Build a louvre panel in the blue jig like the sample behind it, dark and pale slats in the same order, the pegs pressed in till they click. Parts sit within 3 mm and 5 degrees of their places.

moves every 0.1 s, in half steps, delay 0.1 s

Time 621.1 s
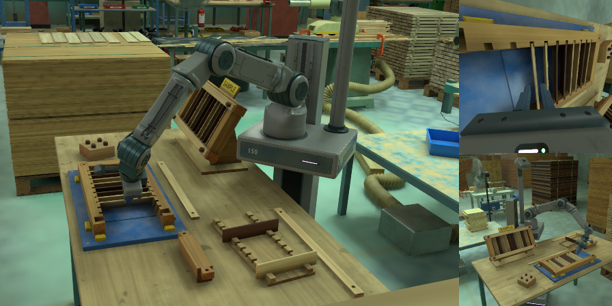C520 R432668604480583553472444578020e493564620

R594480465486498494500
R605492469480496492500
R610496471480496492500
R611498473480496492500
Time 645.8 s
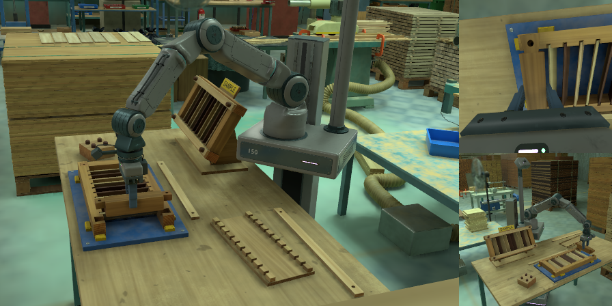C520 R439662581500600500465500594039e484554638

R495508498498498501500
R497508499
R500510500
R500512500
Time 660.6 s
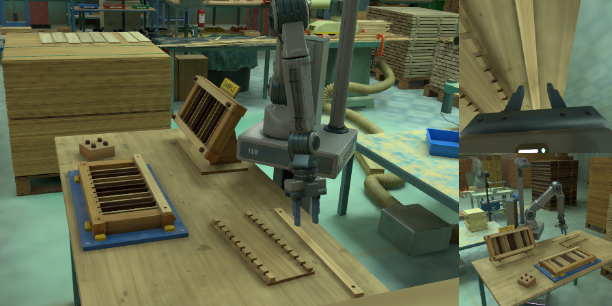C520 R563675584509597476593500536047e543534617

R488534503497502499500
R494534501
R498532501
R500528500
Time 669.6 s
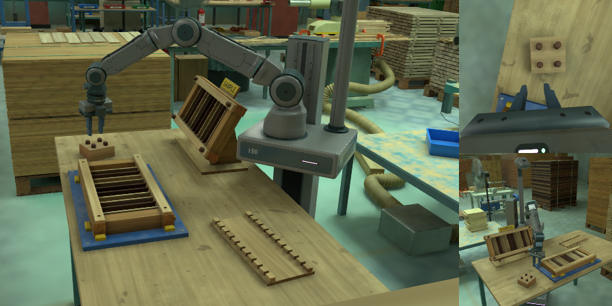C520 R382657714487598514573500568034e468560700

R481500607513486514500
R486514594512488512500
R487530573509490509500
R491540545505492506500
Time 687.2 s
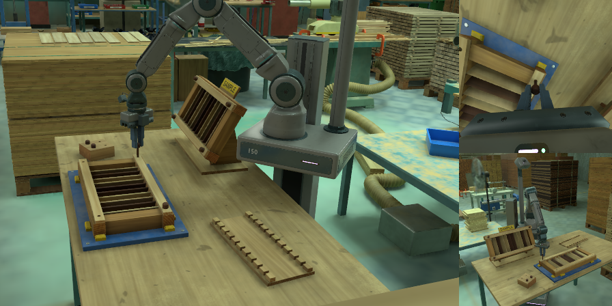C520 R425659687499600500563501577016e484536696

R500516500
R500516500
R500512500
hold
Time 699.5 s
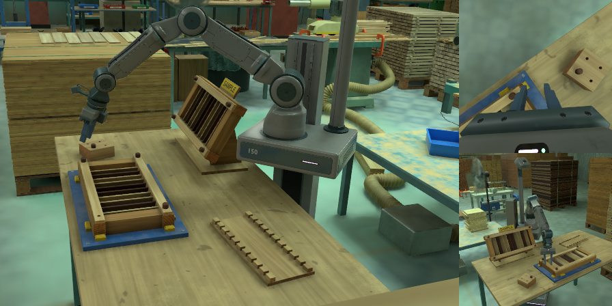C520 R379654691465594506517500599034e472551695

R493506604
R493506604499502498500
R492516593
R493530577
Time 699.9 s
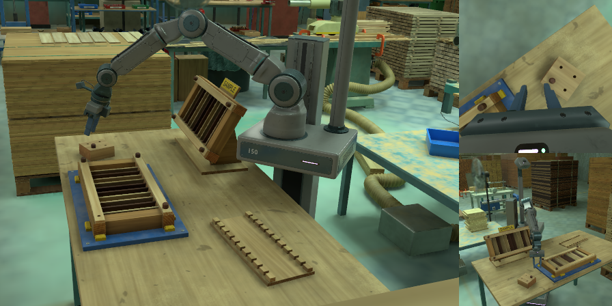C520 R377656713466594506518500598034e472555708

R496540551
R498542528
R500532509
R501516502
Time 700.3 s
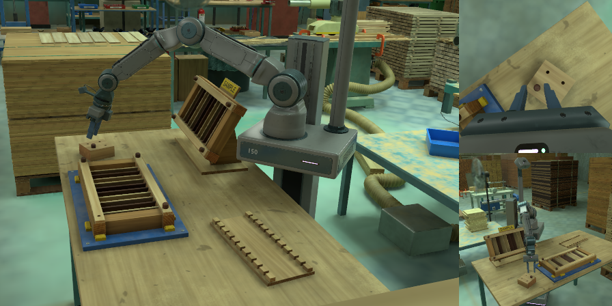C520 R376664722467594506518500598034e471563715

hold
hold
R500516500
R501532502
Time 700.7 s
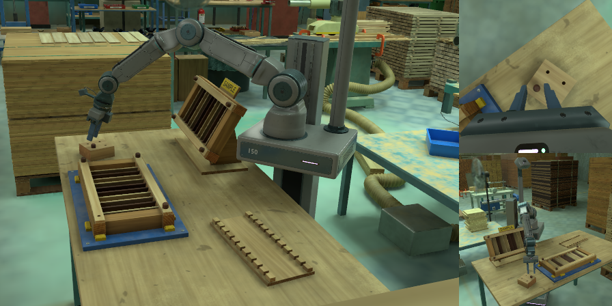C520 R376665722466594506518500598034e471564715

R501542502e492528511
R501536502e491526509
R501524502
hold
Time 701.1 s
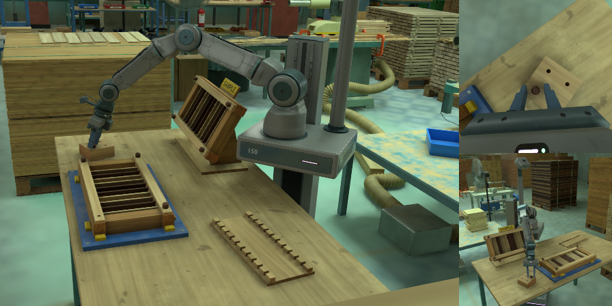C520 R376673723466594506518500598034e469569716

hold
hold
R500500500500500500466
hold
hold
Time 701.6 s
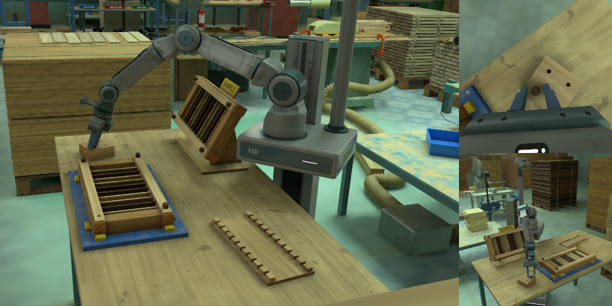C520 R376673723466594506518500598020e469569716

hold
R502496499
R500478500
R500458500
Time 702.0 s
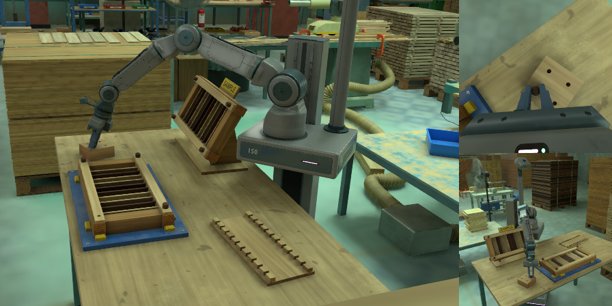C520 R376673723466594506518500598016e469569716

R500442500
R502434495
R506432479
R511438459
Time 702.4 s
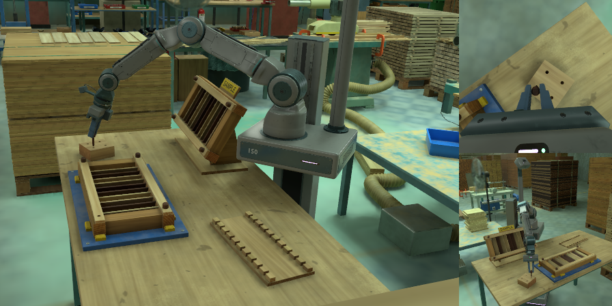C520 R376660722466594506518500598016e471562716

R519460429
R526480407
R528492393
R528492393
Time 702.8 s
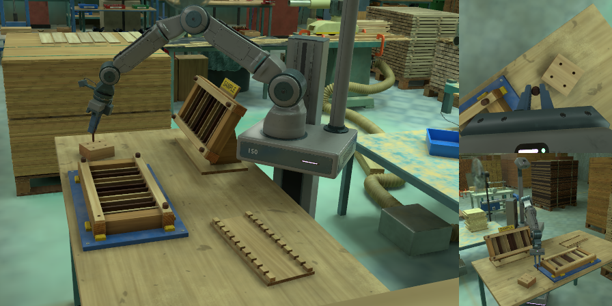C520 R381653706466594506518500598016e474552708

R530494392e509470440
R531494394
R530494392
R530494392
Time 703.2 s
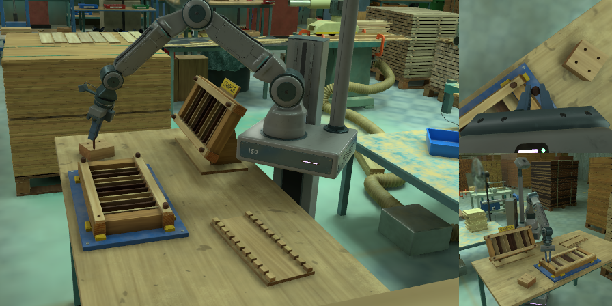C520 R387652684466594506518500598016e476545694

R528494393
R529494395
R530492392
R528492393
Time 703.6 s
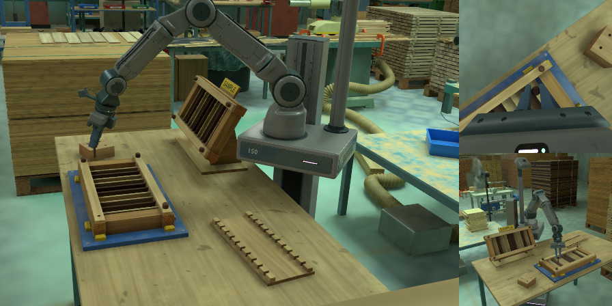C520 R393650661466594506518500598016e478542679

R528494393500498500500
R529494395e512500443
R531494394e513502445
R530494392
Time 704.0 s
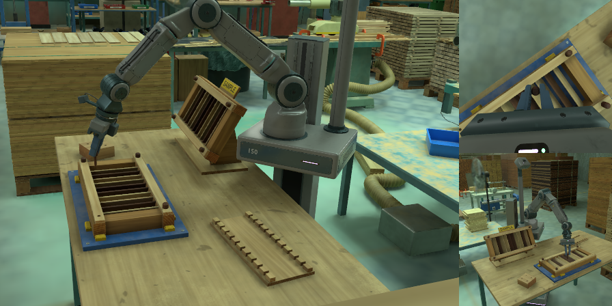C520 R399649638466594506517500599016e482540666

R530494392
R528494393
R529494395
R528494393
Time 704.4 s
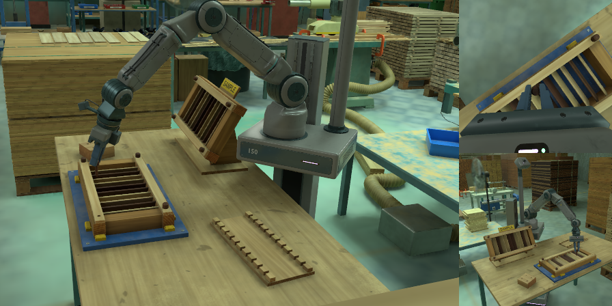C520 R406648616466594506517500599016e485542653

R528494393
R530496392
R528494393e510530448
R527496396e509536449
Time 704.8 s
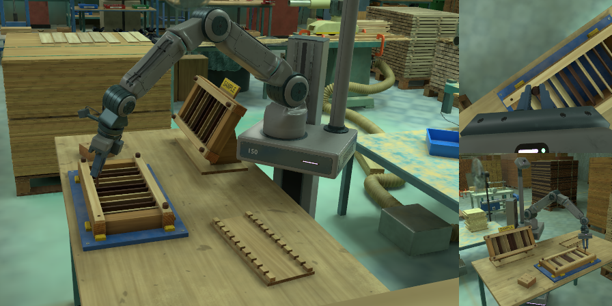C520 R412647593466594506517500599016e488546641

R524510408e506540453
R521526428
R512538456500498500500
R506540479
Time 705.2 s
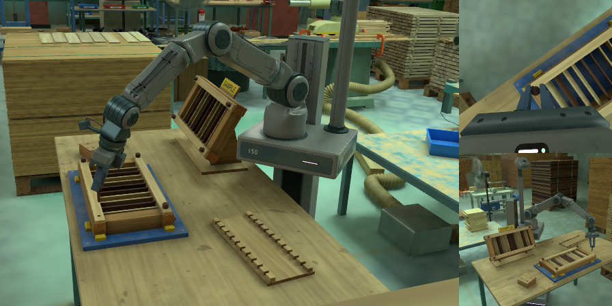C520 R417650575466594505517500599016e490554631

R502526495
hold
R500500500
hold
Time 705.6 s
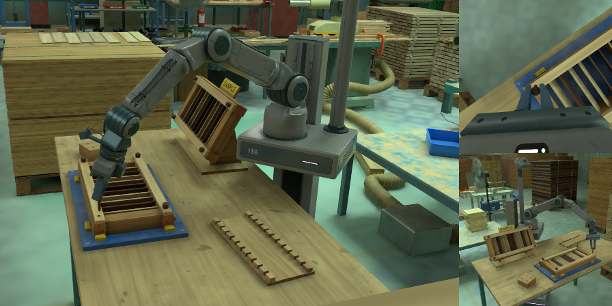C520 R417654574466594505516500599016e489558628

R500502500
R500508500501500502500
R497514499
R499518498
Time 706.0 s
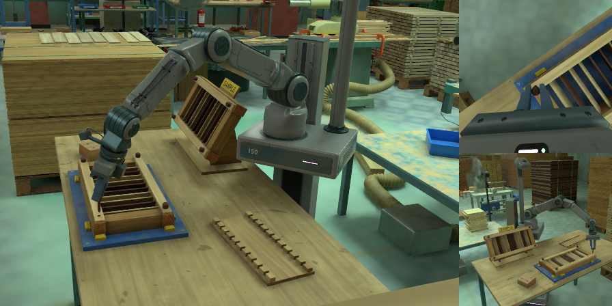C520 R417655574466594505516500599016e489559628

R500516500
R500514500
R500514500
R500518500
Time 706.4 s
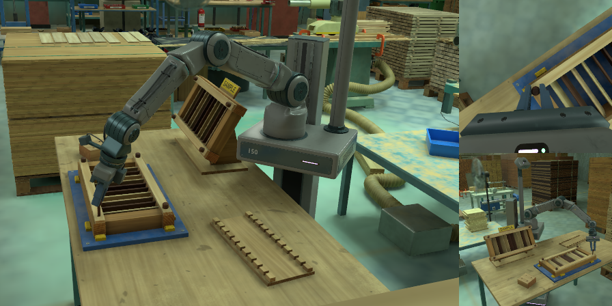C520 R417659573466594506516500599016e489561627

R500518500
R500512500
hold
hold
R500512500
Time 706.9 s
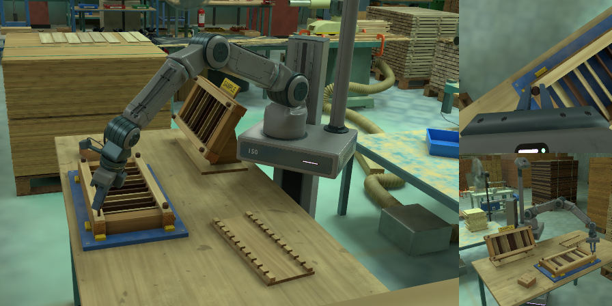C520 R417661573465594505516500599016e488563626

R500522500
R501530502
R503530501500500500500
R503540501
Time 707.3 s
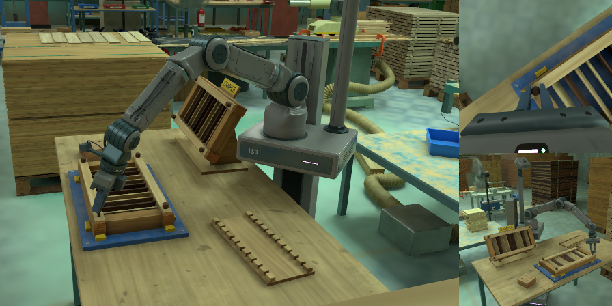C520 R417663573465594505516500599016e488564625

R502544499
R502530499
hold
hold
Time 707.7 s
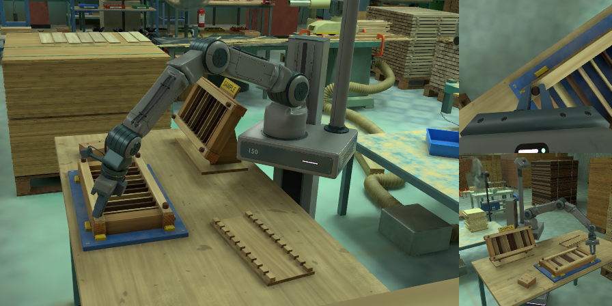C520 R417667573464593505516501599016e488566624

R501510502500500500500
R500500500
R500496500
hold
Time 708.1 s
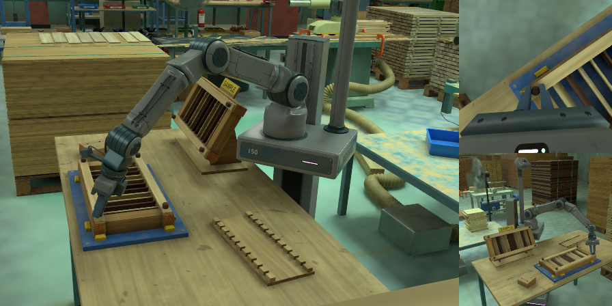C520 R417667573464593505516500599016e488566624

hold
R500496500500500500524
hold
hold
hold
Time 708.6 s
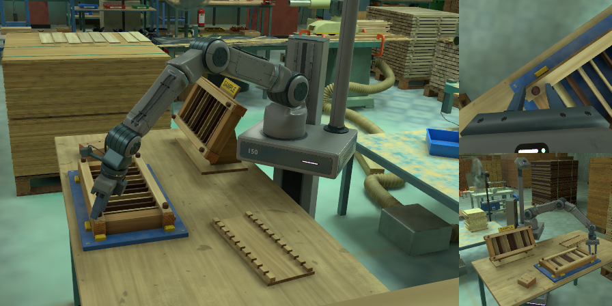C520 R417666573464593505516501599040e488565624

R500492500
R500474500
R500450500
R501430502
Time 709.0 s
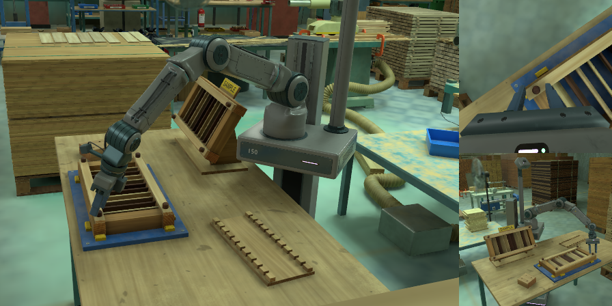C520 R417663573464593505516500599040e489564625

R500418500
R500416500e509458522
R500426500
R500440500
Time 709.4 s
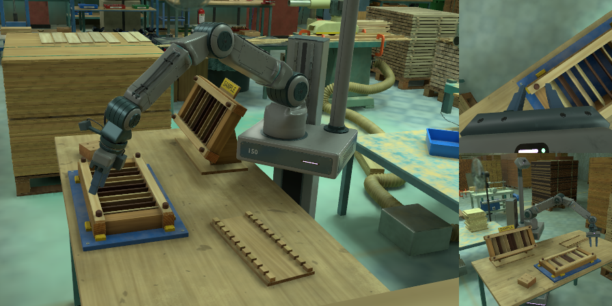C520 R417646573464593505516501599040e491555628

R500462500
R500482500
hold
hold
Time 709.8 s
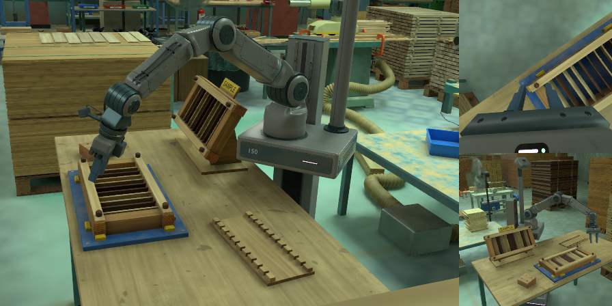C520 R417639573464593505516500599040e492551630

hold
hold
hold
hold
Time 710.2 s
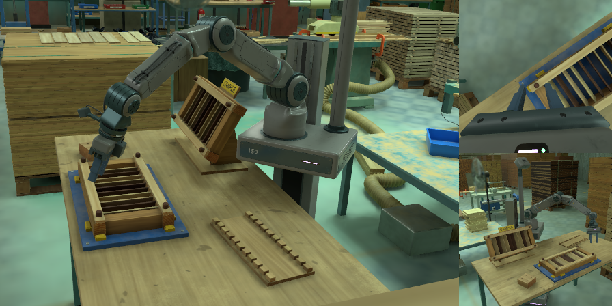C520 R417639573464593505516500599040e492551630

hold
hold
hold
hold
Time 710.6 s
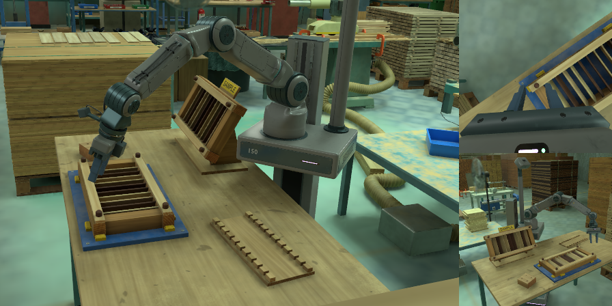C520 R417639573464593505516500599040e492551630

done
